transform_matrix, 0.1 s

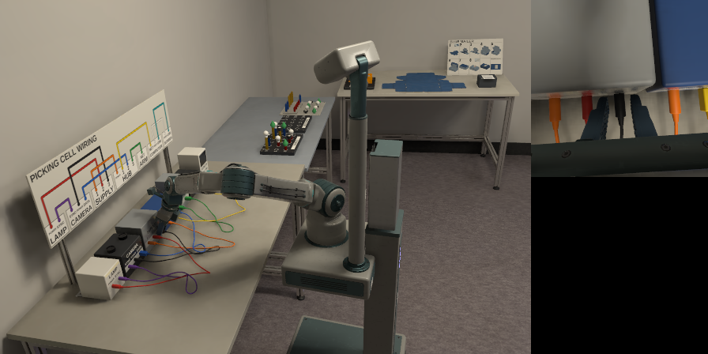R 681 147 49, 45 4 -89, 11 -99 1, 26. Base. Camera -283 1405 980, 34 -83 -44, -94 -34 -8
matrix: 0.887 0.108 0.448 0.681 0.100 -0.994 0.042 0.147 0.450 0.008 -0.893 0.049; gripper: 0.026
base: 0.000 0.000 0.000

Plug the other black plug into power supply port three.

matrix: 0.887 0.111 0.448 0.680 0.103 -0.994 0.044 0.148 0.451 0.007 -0.893 0.049; gripper: 0.030
